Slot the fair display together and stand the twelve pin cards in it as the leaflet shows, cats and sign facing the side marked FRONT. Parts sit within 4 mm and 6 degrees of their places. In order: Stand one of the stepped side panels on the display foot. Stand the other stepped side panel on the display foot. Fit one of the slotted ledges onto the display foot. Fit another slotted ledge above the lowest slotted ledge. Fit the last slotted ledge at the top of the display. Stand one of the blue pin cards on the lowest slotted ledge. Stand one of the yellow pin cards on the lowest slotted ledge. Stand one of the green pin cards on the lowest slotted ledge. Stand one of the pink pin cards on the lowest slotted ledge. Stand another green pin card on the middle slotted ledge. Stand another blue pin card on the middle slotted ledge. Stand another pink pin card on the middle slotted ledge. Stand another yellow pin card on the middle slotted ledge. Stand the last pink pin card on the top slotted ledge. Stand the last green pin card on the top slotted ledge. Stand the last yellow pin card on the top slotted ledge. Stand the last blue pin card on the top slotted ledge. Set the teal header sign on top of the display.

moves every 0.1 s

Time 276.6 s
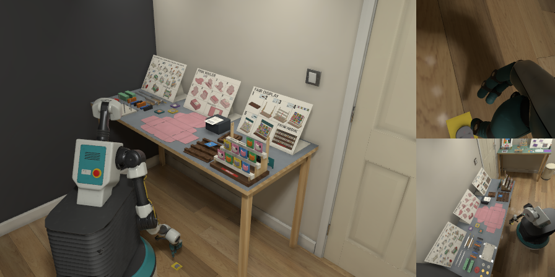C528 R445926663501598482497518598029t515525625i524569625m506568625r490540566l478539559e420810609

R482500500502480500500
R483500500502480501500
R484500499501482501500
R488499500501486500500
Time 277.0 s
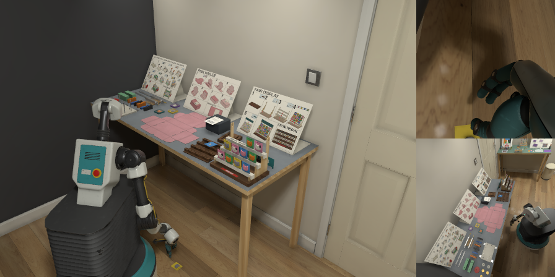C528 R438927663505599485472516595029t515525625i524569625m506568625r490540566l478539559e420810609

R491499500500490500500
hold
R499499500500498500500
hold
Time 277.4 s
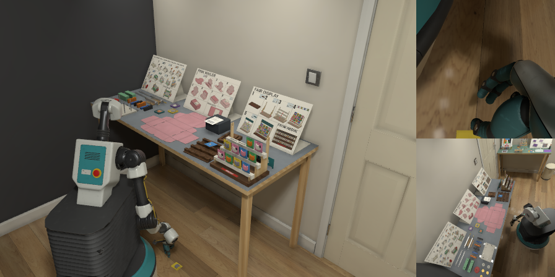C528 R436927663506599485464516592029t515525625i524569625m506568625r490540566l478539559e420810610

R500498500
hold
B499498502
B495493508
B490486516
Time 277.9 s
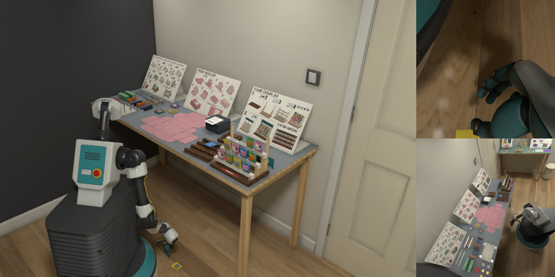C528 R436927663506599485463516591029t515525625i524569625m506568625r490540566l478539559e421810609

B485478525
B481471532
B477465539
B474460544
